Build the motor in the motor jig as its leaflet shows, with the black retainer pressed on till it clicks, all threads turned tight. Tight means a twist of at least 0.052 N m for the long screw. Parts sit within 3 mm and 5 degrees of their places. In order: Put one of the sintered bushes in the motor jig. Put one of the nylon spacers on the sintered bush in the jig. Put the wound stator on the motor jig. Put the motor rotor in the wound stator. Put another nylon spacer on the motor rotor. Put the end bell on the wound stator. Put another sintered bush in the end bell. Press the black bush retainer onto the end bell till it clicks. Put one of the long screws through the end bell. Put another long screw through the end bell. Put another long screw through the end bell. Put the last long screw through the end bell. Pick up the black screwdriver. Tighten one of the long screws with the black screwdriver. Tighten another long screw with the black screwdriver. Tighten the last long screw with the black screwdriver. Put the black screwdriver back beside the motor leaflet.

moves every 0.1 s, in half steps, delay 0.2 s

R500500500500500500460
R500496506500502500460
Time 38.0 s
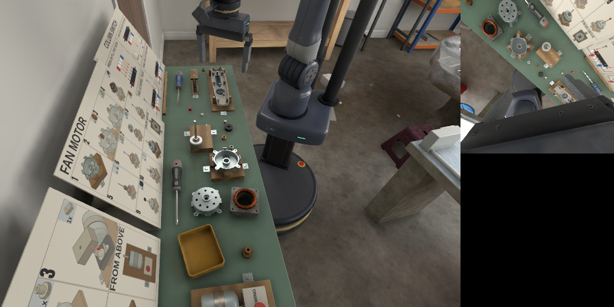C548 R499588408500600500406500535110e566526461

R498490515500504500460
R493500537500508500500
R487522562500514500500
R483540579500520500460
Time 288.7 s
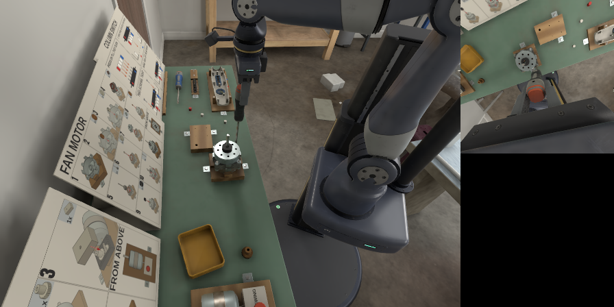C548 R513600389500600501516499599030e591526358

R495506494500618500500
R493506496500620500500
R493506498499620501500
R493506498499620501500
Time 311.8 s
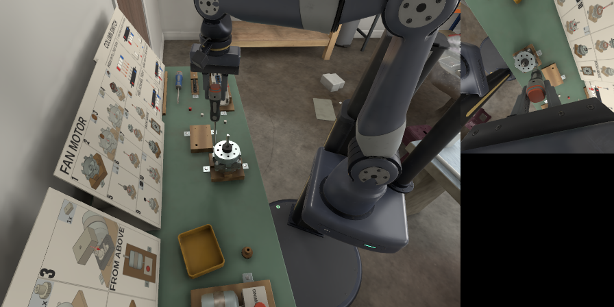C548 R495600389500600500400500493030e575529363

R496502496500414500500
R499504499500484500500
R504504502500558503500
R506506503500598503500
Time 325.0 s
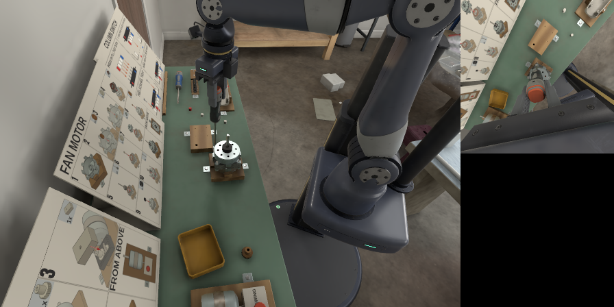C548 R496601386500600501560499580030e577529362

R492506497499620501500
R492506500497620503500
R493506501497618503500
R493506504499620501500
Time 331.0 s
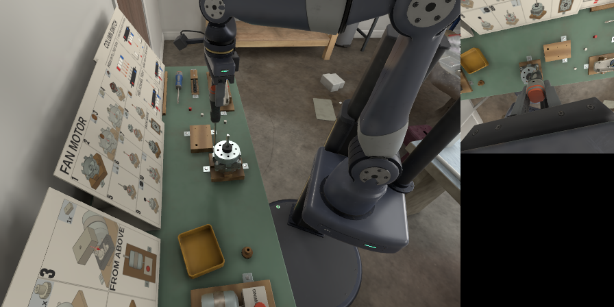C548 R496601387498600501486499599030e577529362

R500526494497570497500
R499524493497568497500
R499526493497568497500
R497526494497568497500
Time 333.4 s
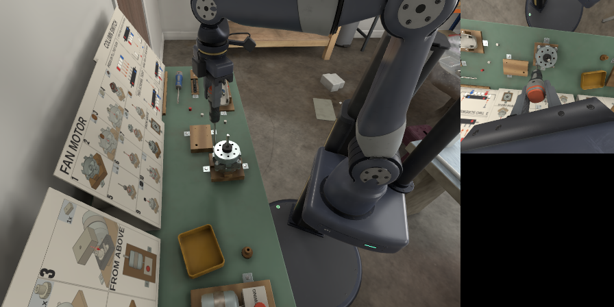C548 R493601386499600500551501414030e574529363

R501494499500496500500
R503486497500470500500
R503482494500438500500
R503482494500410500500
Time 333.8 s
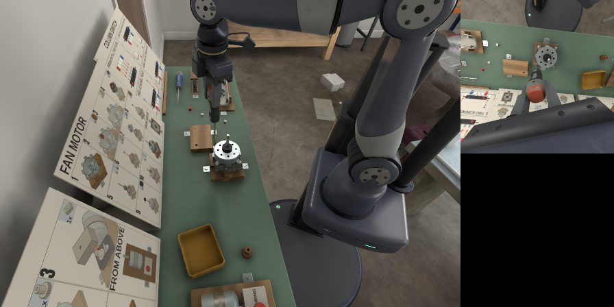C548 R493601386499600500552501414030e574530363

R504484493500394500500
R506484495500390500500
R506482495501388499500
R507482490501386499500
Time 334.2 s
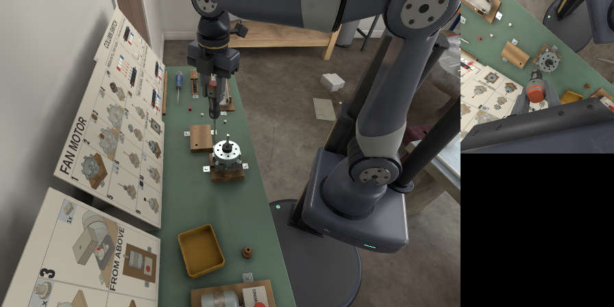C548 R494597385499600500592501461030e576529362

R509484486500386500500
R509488483500388500500
R511494482500388500500
R511498476499386499500
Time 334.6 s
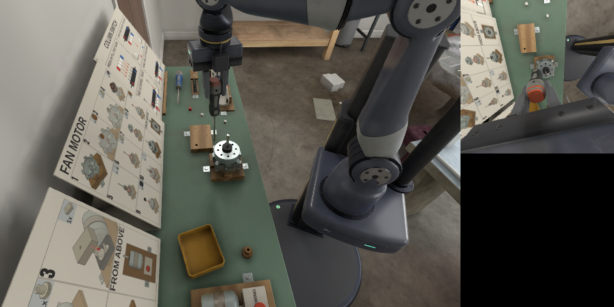C548 R495593383499600500585500553030e578528361

R509498475499388499500
R508500476500388500500
R508500479500388500500
R505500479500388500500
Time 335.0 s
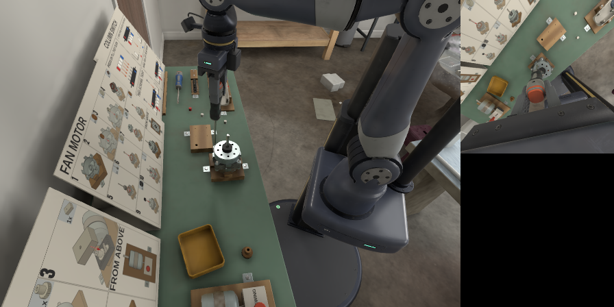C548 R497593378500600500525500597030e580528360

R504500480500386500500
R502502485500388500500
R500504486500388500500
R497506491500390500500
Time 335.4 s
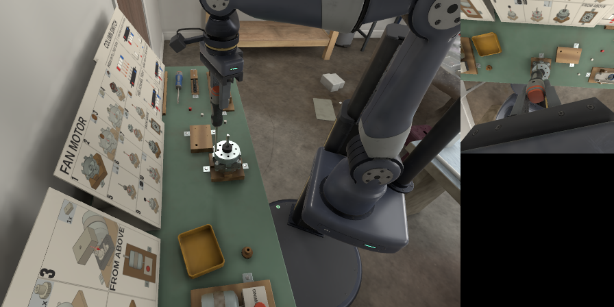C548 R498593373500600500434500576030e582527359

R496508498499388501500
R496510501499388501500
R494512503501388501500
R494512500501388501500
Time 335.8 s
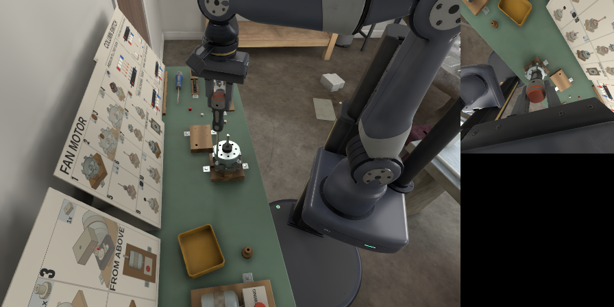C548 R498595372500600500400500500030e581528359

R493510498500390500500
R494506497500404500500
R497504497500422500500
R500502497500454500500
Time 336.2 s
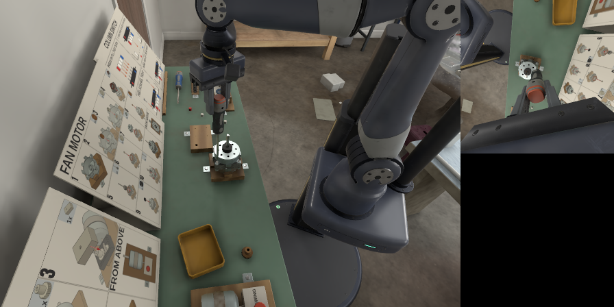C548 R496597372500600500432500426030e580528359

hold
R500500500
R500502500
hold
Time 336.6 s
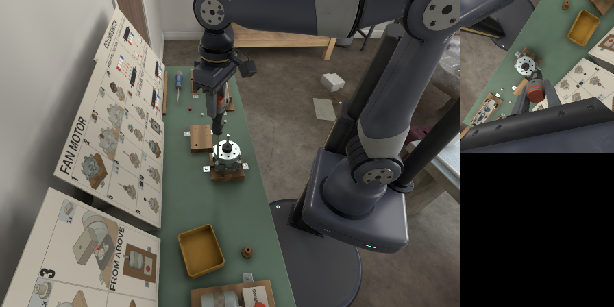C548 R496598372500600500456500410030e579528359

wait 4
R500500500
R499502501
R499504501
R500504500
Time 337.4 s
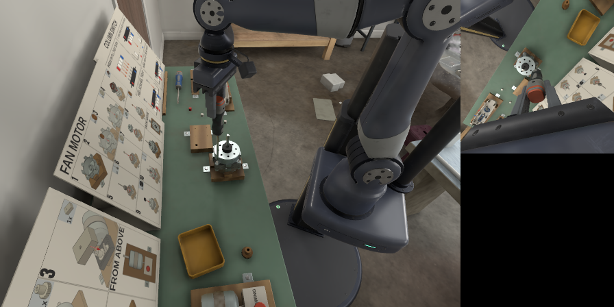C548 R496598372500600500455500411030e579528359

R501506499
R500508500
R499508499
R500506500
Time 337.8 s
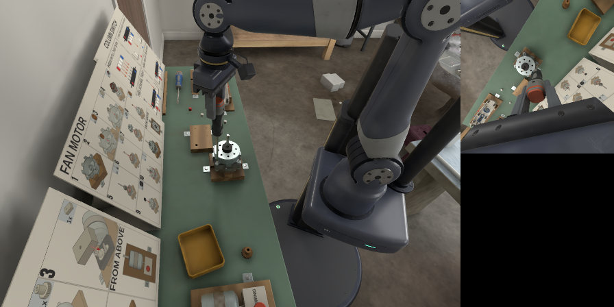C548 R496600372500600500455500411030e579528359

R500498500
hold
R501500499
R501500499
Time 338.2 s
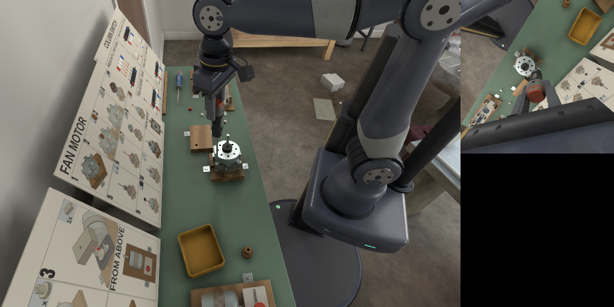C548 R495600372500600500455500411030e579528359

hold
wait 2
R504502502500538500500
R506504503500580500500
R508504503500604500500
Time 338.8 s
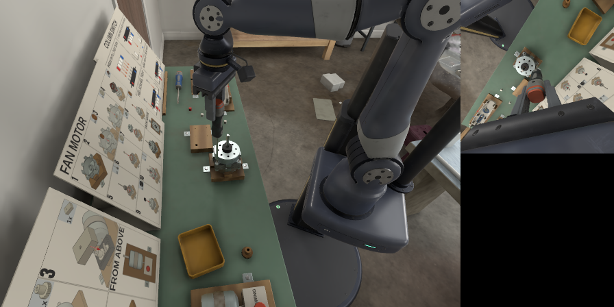C548 R496600372500600500452500412030e579528359

R510506502500614500500
R510506502500616500500
R510506499499618499500
R507506496499618499500
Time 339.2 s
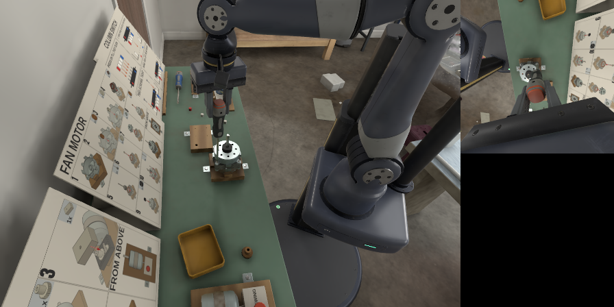C548 R498600373499600500401499484030e581528359

R507506493500616500500
R506506492500616500500
R506506492500620500500
R503506492500618500500
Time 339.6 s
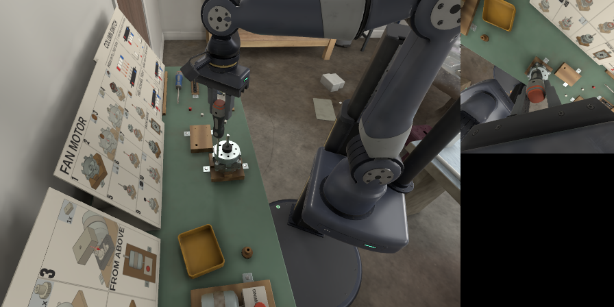C548 R499600372500600500426499567030e582527358

R502506490500618500500
R499506490500620500500
R497506491500618500500
R495506491500618500500
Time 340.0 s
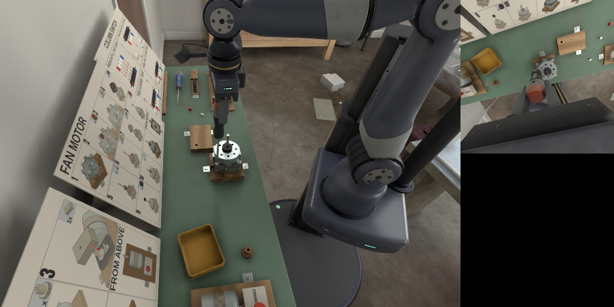C548 R500600370500600500506500600030e583527358

R493506493500618500500
R492506494500618500500
R492506497500620500500
R492506500500618500500
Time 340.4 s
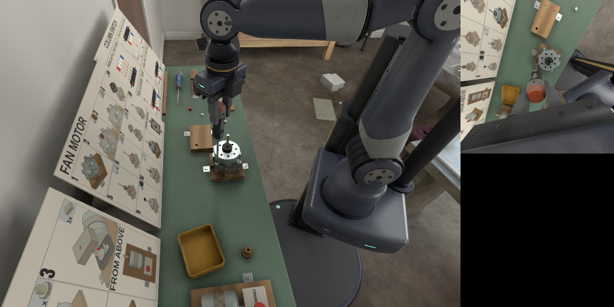C548 R499600368500600501575500566030e582527358

R491506503500616500500
R491506503500616500500
R493506504500620500500
R494506505500620500500
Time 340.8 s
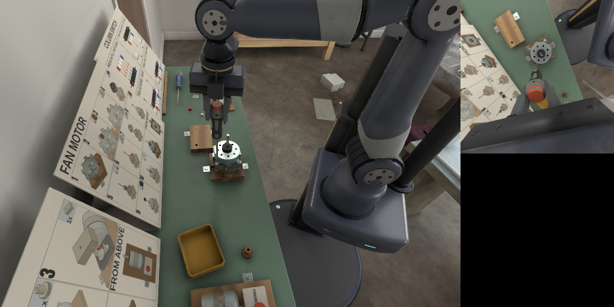C548 R496600368500600500599500484030e580528358

R496504507500618500500
R497504508500608500500
R498502507500586500500
R500500500500516500500
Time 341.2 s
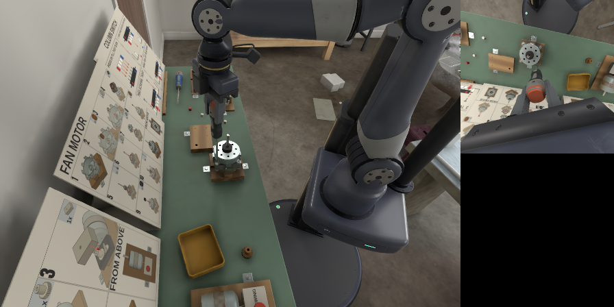C548 R495600370500600500541500409030e578528359

R503498494500442500500
R503498492500402500500
R506498492500390500500
R507498493500386500500
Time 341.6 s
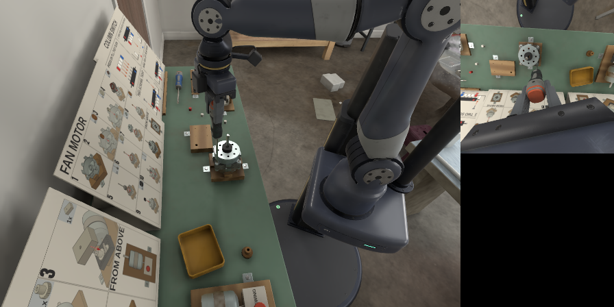C548 R495600369500600500564500423030e579528358

R509498495500384500500
R509500495500382500500
R509500497500382500500
R508498500500384500500
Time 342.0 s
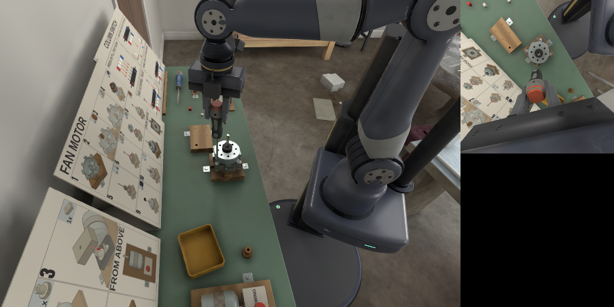C548 R497600368500600500599500489030e580528358

R510498502499384499500
R510500505500382500500
R508500506500382500500
R507498507500384500500
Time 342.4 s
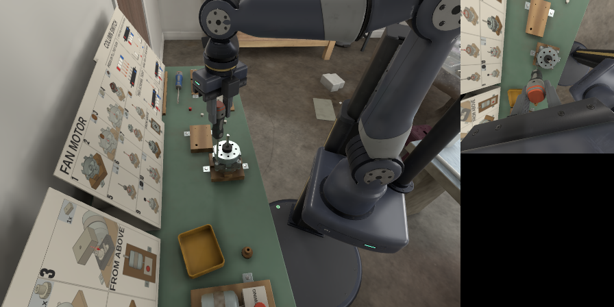C548 R499600368500600500570500571030e582527358

R504498507501384499500
R503500509501384499500
R500500508500384500500
R498500510500380500500
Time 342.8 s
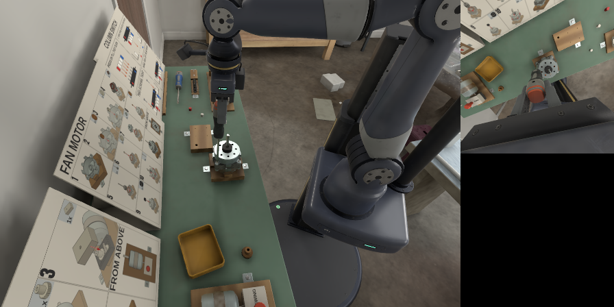C548 R500600370500600500489500599030e583527358

R496498507500382500500
R494498505500384500500
R494500505500382500500
R493500504500384500500
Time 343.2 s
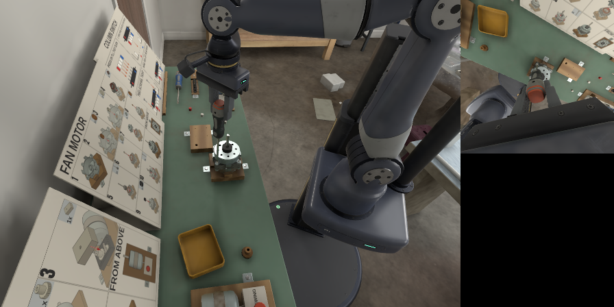C548 R499600372500600500410500543030e582528358

R491500503500384500500
R492498500500382500500
R492498497500384500500
R493500496500392500500
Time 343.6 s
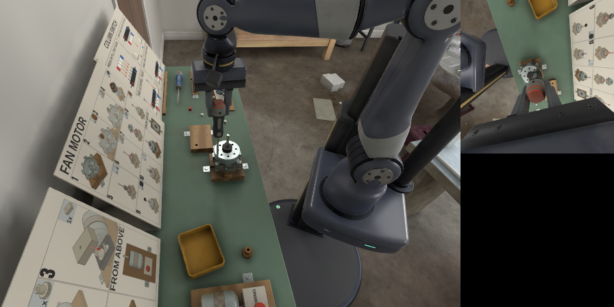C548 R497600373500600500410500457030e580528359

R495502494500414500500
R501504499500486500500
R506504503500558500500
R508506503500598500500
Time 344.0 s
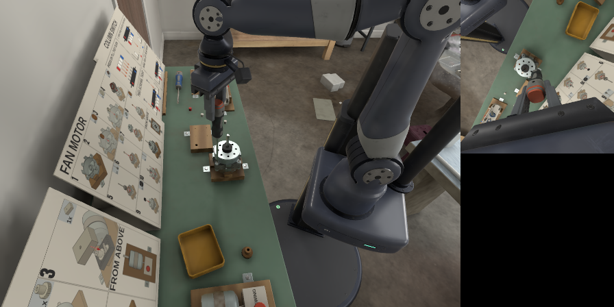C548 R496600372500600500447500415030e579528359

R510506502500614500500
R510506502500618500500
R510506499500620500500
R509506497500622500500
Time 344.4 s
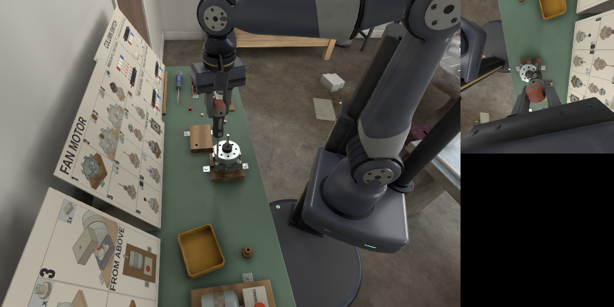C548 R497600373499600500404499472030e580528359

R509506495501620499500
R506506492500620500500
R506506492500620500500
R503506492499618499500
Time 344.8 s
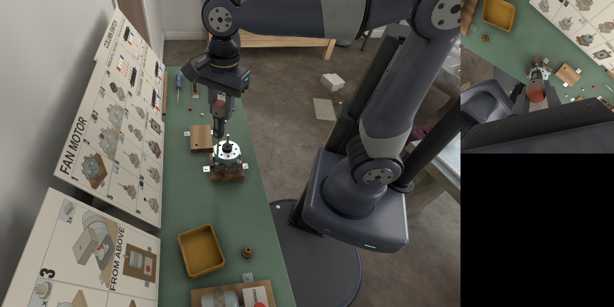C548 R499600372499600500426499567030e583527358

R500506492499618499500
R499506490500620500500
R498506489500622500500
R495506491500620500500
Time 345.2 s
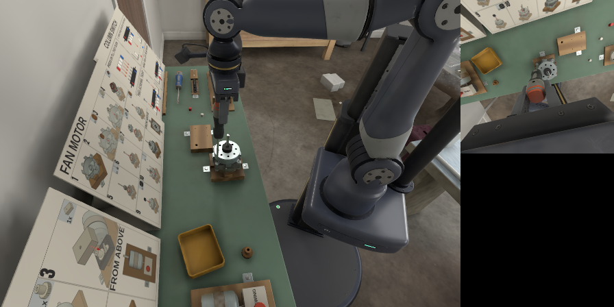C548 R500600370499600500505500600030e583527358

R493506493499618499500
R493506496499620499500
R492506497500622500500
R492506497500620500500
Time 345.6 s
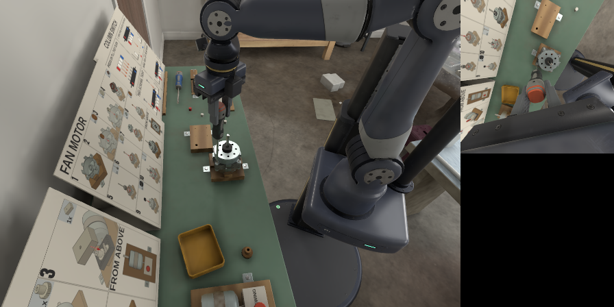C548 R498600368500600500574500567030e582527358

R492506500500618500500
R491506503500620500500
R491506505500622500500
R493506507500622500500
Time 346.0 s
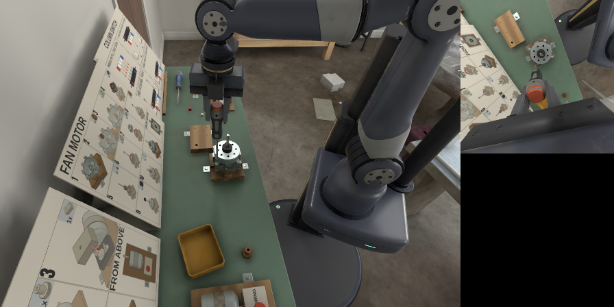C548 R496601368500600500596500473030e580528358

R496504507500618500500
R498504507500610500500
R500504506500596500500
R500504503500558500500
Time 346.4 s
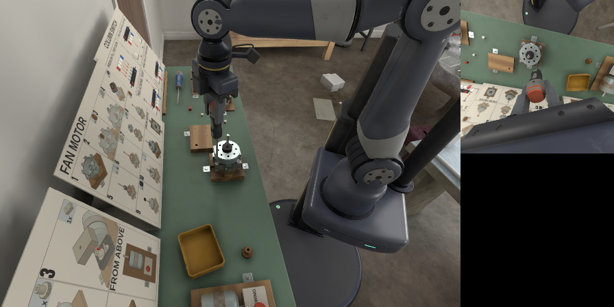C548 R495601370500600500550500413030e578528358

hold
R500504500
hold
R500502500500496500500
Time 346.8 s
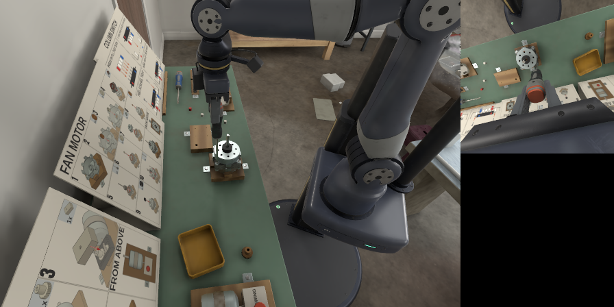C548 R495601371500600500518500402030e578528359

R502500496500462500500
R502498493500424500500
R503498492500400500500
R506498492500388500500
R507498493500382500500
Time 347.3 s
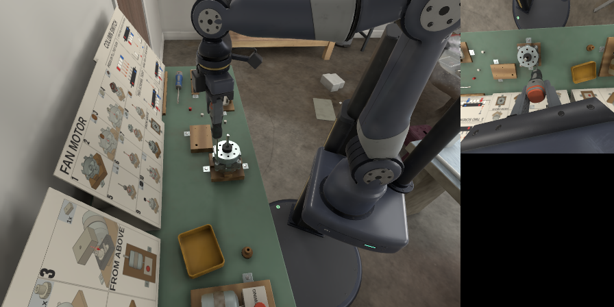C548 R495600370500600500554500416030e579528358

R509498495500382500500
R510500496500382500500
R509500497500384500500
R508498500499382499500
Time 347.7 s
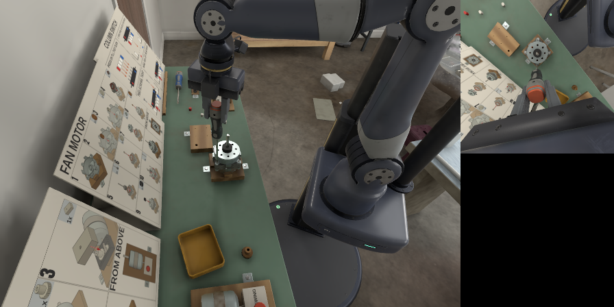C548 R497600368500600501599500489030e581528358

R510498502499384499500
R510500505500382500500
R508500506500384500500
R505498506500384500500
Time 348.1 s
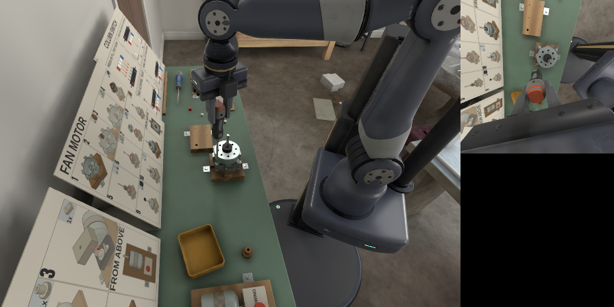C548 R499600368500600500571500571030e582527358

R504498507500382500500
R503500509500382500500
R501500510500382500500
R498500507500384500500
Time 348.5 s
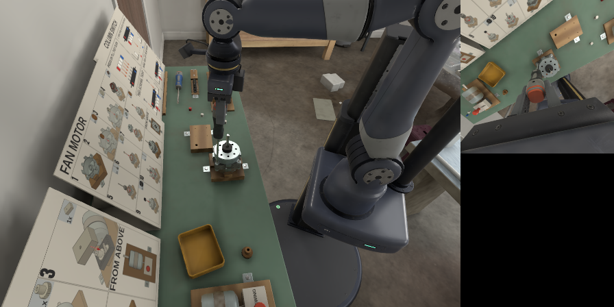C548 R500600370500600500489500599030e583527358

R496500507500382500500
R494498505500380500500
R494498505500382500500
R493500504500382500500
